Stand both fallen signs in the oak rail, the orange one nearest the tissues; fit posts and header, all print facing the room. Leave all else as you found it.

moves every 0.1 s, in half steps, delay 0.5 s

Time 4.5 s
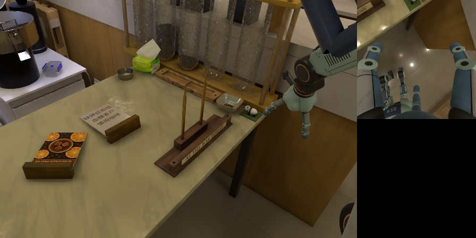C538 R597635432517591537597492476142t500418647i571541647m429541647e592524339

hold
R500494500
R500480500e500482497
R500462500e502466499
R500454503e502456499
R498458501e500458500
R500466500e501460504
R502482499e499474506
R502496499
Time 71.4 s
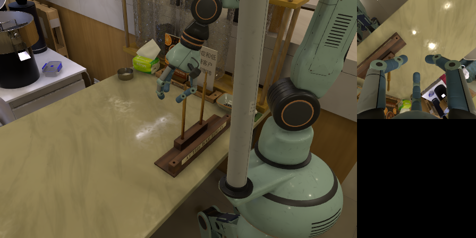C538 R495606415467594489409471529044t500470647i526515647m474515647e595512418

hold
B504496500
B510489500
B516480500
B521474500
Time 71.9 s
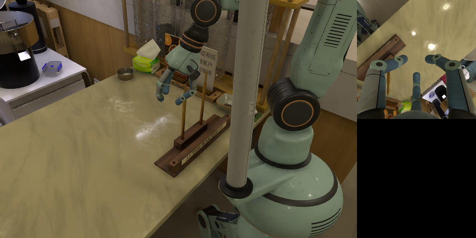C538 R494607414467593488409471529044t500470647i526515647m474515647e595512418

B525470500
B526469500
B526469500
B523472500
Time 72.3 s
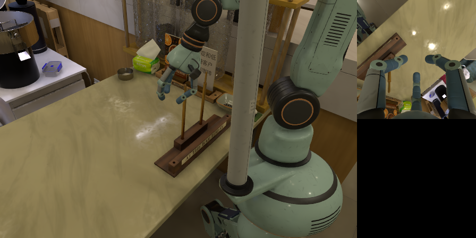C538 R496607417467594488409471529044t500470647i526515647m474515647e596512421

B519477500
B513484500
B507492500
hold
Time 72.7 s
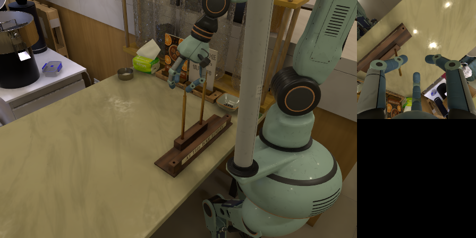C538 R503607433467593488409471529044t500470647i526515647m474515647e603512435

hold
hold
hold
hold
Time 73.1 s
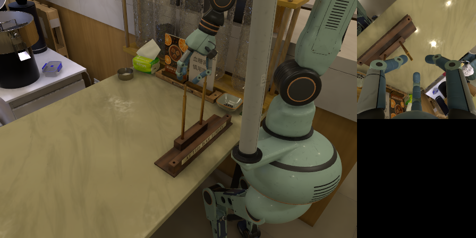C538 R508607444466593488409471529044t500470647i526515647m474515647e608512447

hold
hold
R500506500
R500514503
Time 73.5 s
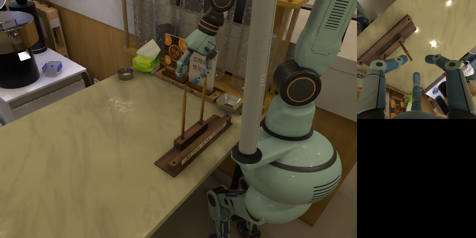C538 R508607444467593488409471529044t500470647i526515647m474515647e608512448

R499528506
R499546506
R499558506
R501564504t500506500i496498500m504497500
R501562504
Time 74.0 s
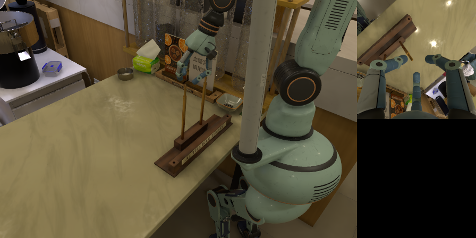C538 R508608444467593488409471529044t500470647i526515647m474515647e608512448

R500560503t500506500i496498500m504497500
R500548500t500506500i496497500m504498500
R500534500t500506500i496497500m504498500
R500518500t500506500i496497500m504498500
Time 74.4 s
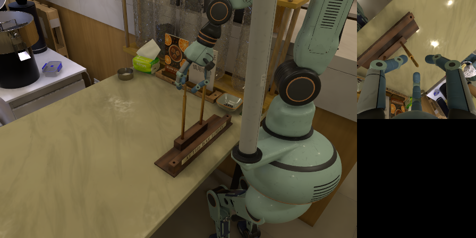C538 R508618445467593488409471529044t500470647i526515647m474515647e602512448

R500510500t500506500i495498500m504498500
Rt500506500i495498500m504498500
Rt500506500i495498500m504497500
Rt500506500i495497500m504497500
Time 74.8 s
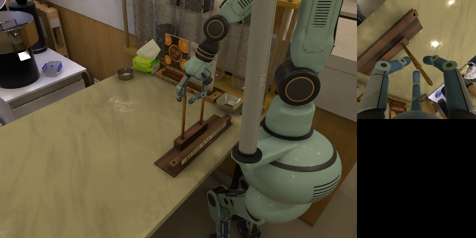C538 R508630446467594488409471529031t500478647i521512647m479512647e593511449

Rt500506500i495497500m504497500
Rt500500499i500499499m505498500
Rm505498499
Rt500509496i490494495m509495495
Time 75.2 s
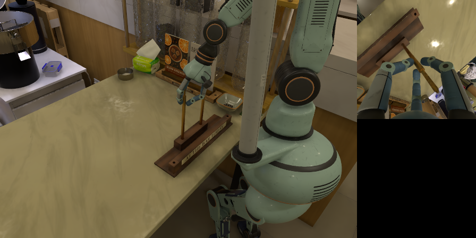C538 R508632446467593488409471529018t500486647i516509647m483510647e590511450

Rt500517492i479489488m517490488
Rt500522488i473485482m523487482
Rt500519488
Rt500518489i474485481
